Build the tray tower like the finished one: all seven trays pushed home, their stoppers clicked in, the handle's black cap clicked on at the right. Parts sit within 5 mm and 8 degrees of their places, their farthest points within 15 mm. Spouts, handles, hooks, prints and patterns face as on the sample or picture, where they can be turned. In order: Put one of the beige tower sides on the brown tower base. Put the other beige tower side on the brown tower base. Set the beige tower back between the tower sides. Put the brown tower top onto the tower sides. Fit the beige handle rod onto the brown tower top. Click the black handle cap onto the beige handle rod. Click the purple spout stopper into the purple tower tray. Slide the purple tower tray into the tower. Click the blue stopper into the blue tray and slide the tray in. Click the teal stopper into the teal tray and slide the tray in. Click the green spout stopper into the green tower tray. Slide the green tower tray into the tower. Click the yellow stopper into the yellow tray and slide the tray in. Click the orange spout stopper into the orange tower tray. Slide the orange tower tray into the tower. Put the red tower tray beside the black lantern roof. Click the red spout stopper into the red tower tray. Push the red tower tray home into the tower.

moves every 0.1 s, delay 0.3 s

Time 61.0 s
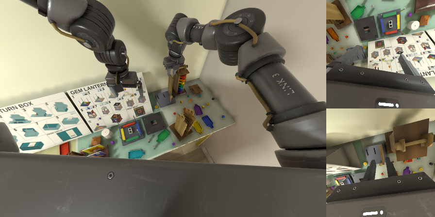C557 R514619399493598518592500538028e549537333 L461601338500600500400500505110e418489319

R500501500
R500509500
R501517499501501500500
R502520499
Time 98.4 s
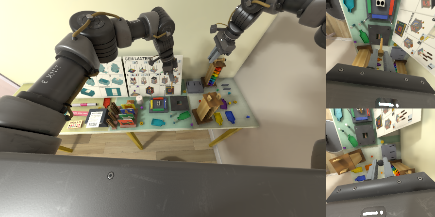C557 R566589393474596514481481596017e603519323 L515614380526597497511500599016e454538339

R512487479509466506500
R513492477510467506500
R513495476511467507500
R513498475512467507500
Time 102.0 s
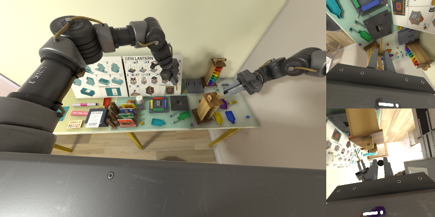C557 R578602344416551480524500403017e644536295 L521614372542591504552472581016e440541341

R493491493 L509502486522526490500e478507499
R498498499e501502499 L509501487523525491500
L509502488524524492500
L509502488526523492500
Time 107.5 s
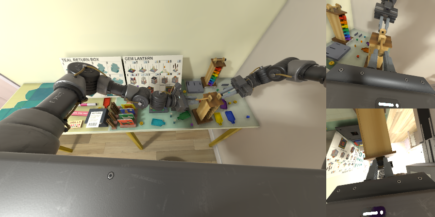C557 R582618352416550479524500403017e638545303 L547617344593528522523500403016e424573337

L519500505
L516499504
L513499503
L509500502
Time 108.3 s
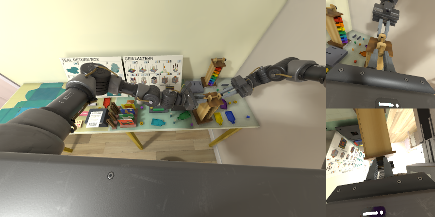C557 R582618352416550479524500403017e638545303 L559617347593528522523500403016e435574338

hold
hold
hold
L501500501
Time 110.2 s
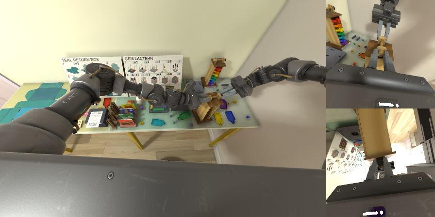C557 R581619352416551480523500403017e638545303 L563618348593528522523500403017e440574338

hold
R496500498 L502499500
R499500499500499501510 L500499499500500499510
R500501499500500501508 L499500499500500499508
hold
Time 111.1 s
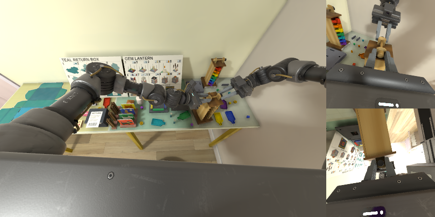C557 R581619352416550480523500403025e638545303 L564617348593528522523500403024e440574338

R515489504 L480494496
R514479504500500500503 L469492497
R508471502 L461492498
R503468500 L455491500e458487499
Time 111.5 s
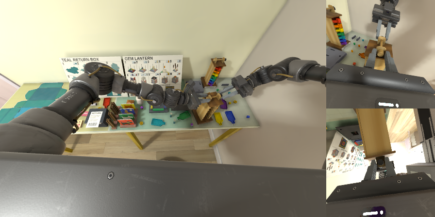C557 R583617353416550480523500403025e638545303 L561616347593528522523500403024e438574338

R499472499 L453490502
R498483499 L459492503
L468494502
L483497501
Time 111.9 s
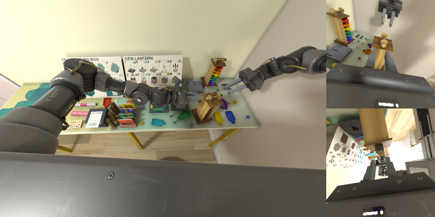C557 R587606353416550480523500403028e639538301 L544613347593528522523500403024e423570338

L495499501
hold
hold
hold
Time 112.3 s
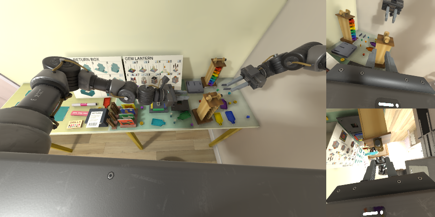C557 R586603353416550480523500403028e640535300 L533611348594528522523500403024e410567336

R499495500e499495501 L500495499e501494501
R500488500e499487501 L500488499e501486501
R500480500e500479500 L500480500e501479500
R500474499e500476499 L500474500e500476500
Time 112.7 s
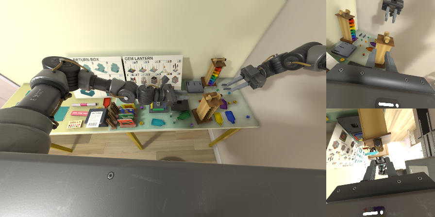C557 R586603353416550480523500403028e639536300 L533611348594528522523500403024e410567336

R500471499e500474499 L500470500e499473501
R500474499e500475500 L499474499e500475501
R500476500e500476500 L499477500e500476500
R500478500e500478500 L500478500e500478500
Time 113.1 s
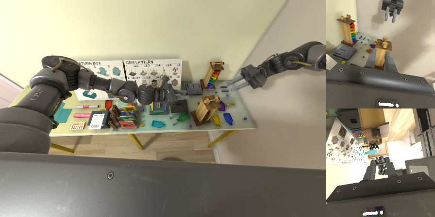C557 R586602353416550480523500403028e639536300 L533610348594528522523500403024e410567336

R500481500e499480501 L501481500e501481500
R500489499e499486502 L500488499e501487499
Re500495501
hold
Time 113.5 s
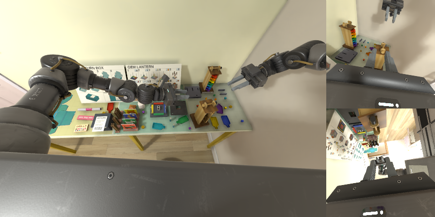C557 R586602353416550480523500403028e639536300 L533609348594528522523500403024e410566336

L500501501
hold
hold
B501500503
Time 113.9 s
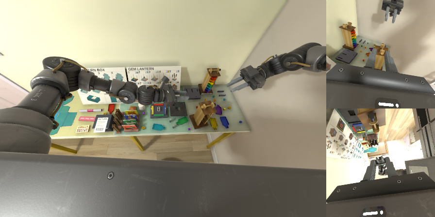C557 R586604353416550480523500403028e639536300 L533611348594528522523500403024e410567336

R499499500 B505500515
R499499501 B510500532
R497500503 L497501503 B514501547
R495501505 B517501556
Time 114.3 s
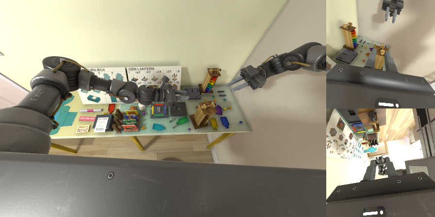C557 R586603353416550480523500403028e639536300 L533611348594528522523500403024e410567336

B520501562
R498499500500499500500 B520501560
L500499498 B518501556
R501499498 B514501547
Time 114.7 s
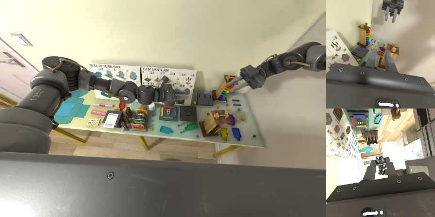C557 R586603353416550480523500403028e641536296 L533611348593528522523500403024e412567336

B510500534
R501499497 B505500518
R502499497 L502499498
R504499497500501500500 L503499497
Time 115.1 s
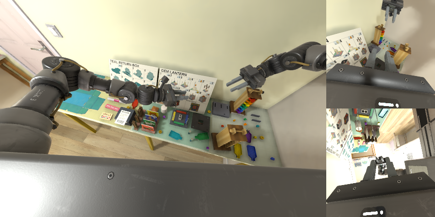C557 R586603353416550479524500403028e640536298 L533611348594528522523499403024e411566335

hold
hold
hold
R498500501
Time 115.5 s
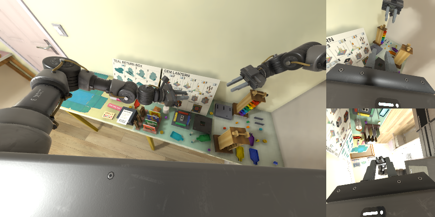C557 R586603353416550479524500403028e639536301 L533611348594528522523500403024e410567336

hold
L501499499
hold
hold
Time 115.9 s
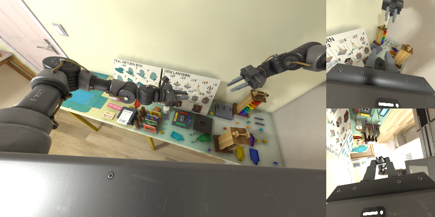C557 R586603353416550479524500403028e640536300 L533611348594528522523499403024e410567335

R498514491499501492500
R497529481499503483500
R496538473499504475500e508496489
R497541470499505469500e506503492
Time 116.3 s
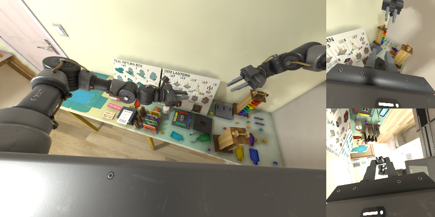C557 R586604353416551480523499403028e639536300 L533611348594528522523500403024e410567336

R498540471499506467500e504508496
R499538473500507466500e500508502
R498537475501508467500e490503513
R498537476502508467500e480500525
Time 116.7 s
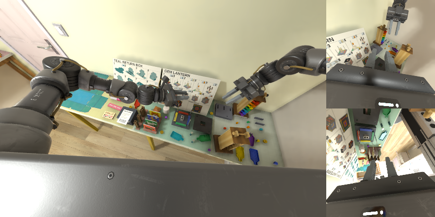C557 R585620342440578483515490402028e642535297 L533611348594528522523500403024e410567336

R498538475503509467500e470506535
R498540473504509468500e462521541
R497540473506508471500e453530544
R497541473506506476500
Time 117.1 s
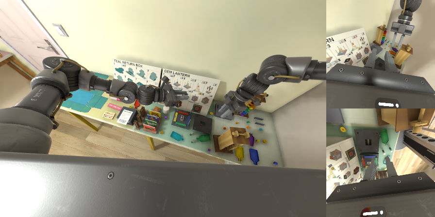C557 R584637330482598489498488401028e638537302 L533611348594528522523500403024e410567336

R497542472503504485500
R497543470501502494500
R498543470
R498544469
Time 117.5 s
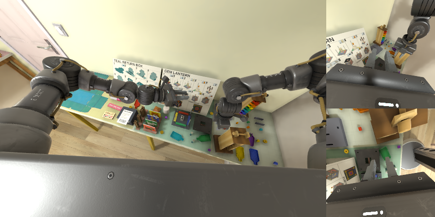C557 R583656317521598496484499401028e616552321 L533611348594528522523500403024e410567335

R498544469e498548489
R497542470e499547486
R497537474e498539487
R497528480e499531487
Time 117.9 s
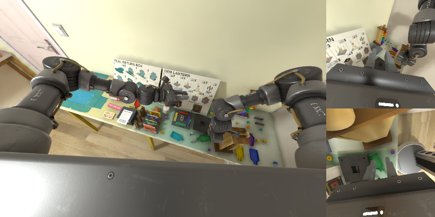C557 R581673306522597496484500401028e613566321 L533611348594528522523500403024e410567336

R498516488e502519490
Re502507495
hold
hold
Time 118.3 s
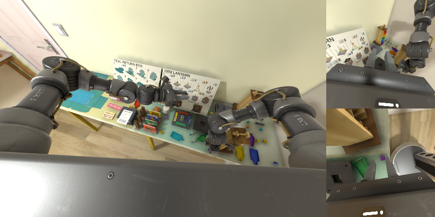C557 R581687296522597496484500401028e613583315 L533611348594528522523500403024e410566336

R500500500
hold
R501505499
R501514499500501500500
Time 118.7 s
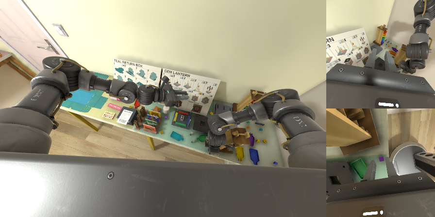C557 R581687295522597496484500401028e613585314 L533611348594528522523500403024e410567335

R501518499e501516490
R500516500e503517488
R500510499e503512491
R500504500501500500500e501505496
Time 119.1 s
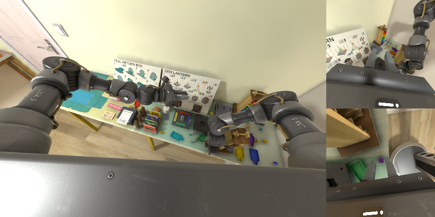C557 R581691295522597496483500401028e613586313 L533611348594528522523500403024e410567336

Re500501499
hold
hold
R500500499500500500472
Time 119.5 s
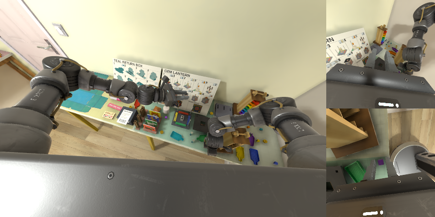C557 R581695295522597497483500401028e614591310 L533611348594528522523500403024e410566336

hold
hold
hold
hold
hold
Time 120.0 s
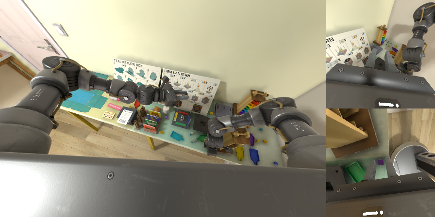C557 R581695295522597497483501401019e614591310 L533611348594528522523500403024e410566336

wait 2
R500489504
R499479511500501500500
R499476527500503500500
R499479541500505500500
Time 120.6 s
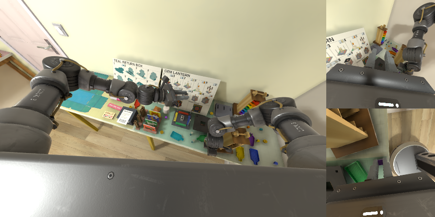C557 R581695295522597497483500401014e615591310 L533611348594528522523500403024e410566336

R502481550499507500500
R507483550500507500500
R518485547500508500500
R530489540500508500500
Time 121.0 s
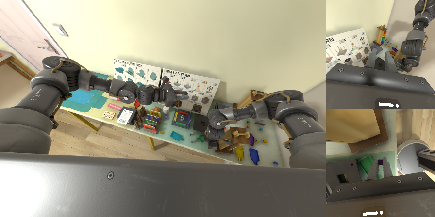C557 R581686306522597496479501402014e615583314 L533611348594528522523500403024e410566336

R541493531501508500500
R549497523501508500500
R551499519501508500500
R552500518500508500500
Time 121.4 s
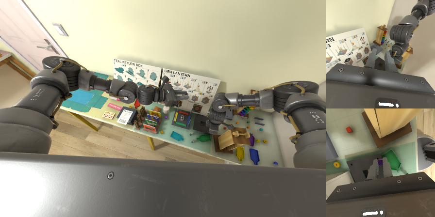C557 R588680325521597492468500405014e618575315 L533611348594528522523500403024e410566335

R551500517500507500500
R551499517500506499500e510493493
R551499518500504499500e506494495
R552499517500503500500e503497498
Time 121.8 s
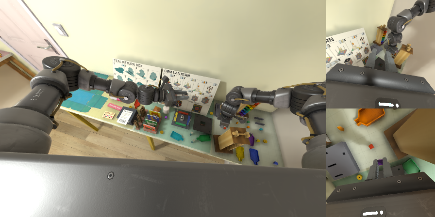C557 R608679334520598490457500410014e627571310 L533611348594528522523500403024e410566336

R553501513
R553503507
R550508494
R546512481
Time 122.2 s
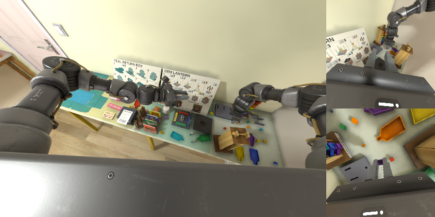C557 R631679341519597488451499413014e630569307 L533611348594528522523500403024e410567336

R541514470
R535516463
R527515465
R521512471
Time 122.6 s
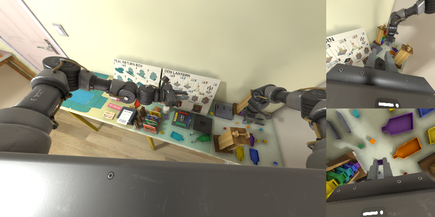C557 R654683338519597488450500413014e635572301 L533611348594528522523500403024e410567335

R511507484
R504502494
hold
hold
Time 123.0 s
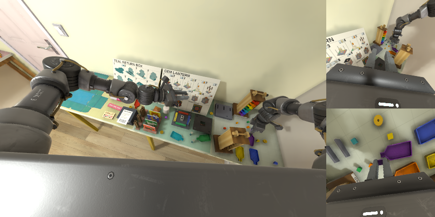C557 R664688326519597489450500413014e640574294 L533611348594528522523500403024e410567336

hold
hold
R500504499
R499507498
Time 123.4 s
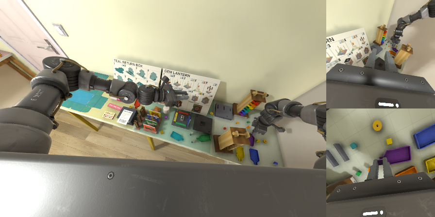C557 R666689324519597489450500413014e641574293 L533611348594528522523500403024e410567335

R499509498
R500509500
R500506500
R500502500
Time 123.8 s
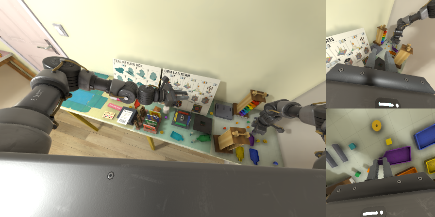C557 R666690324519597489450500413014e640575293 L533611348594528522523500403024e410567336

hold
hold
R500502500
R500505500
R500507500
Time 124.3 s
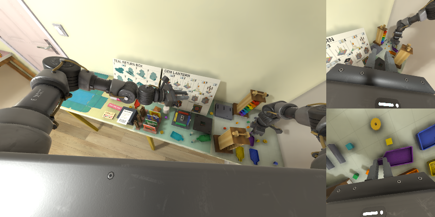C557 R666693324519597489450500413014e639578294 L533611348594528522523500403024e410567336

R500508500
R500511500
R500513500500499500500
R500513500
